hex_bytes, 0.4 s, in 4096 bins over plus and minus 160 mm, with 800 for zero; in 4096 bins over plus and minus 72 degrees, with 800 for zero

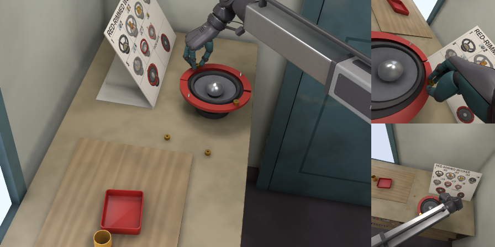R 100 944 1254, 1 100 0, -92 0 -40, 13, tips 15 33 121, 23 61 122, 5 61 123, -8 28 65, -17 31 57. Base. Camera 1059, 5 70 72, 100 -7 0

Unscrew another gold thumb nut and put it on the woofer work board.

800800800800800800C4F8007C88018018318018008467FF7FB8078237F9811810800800800
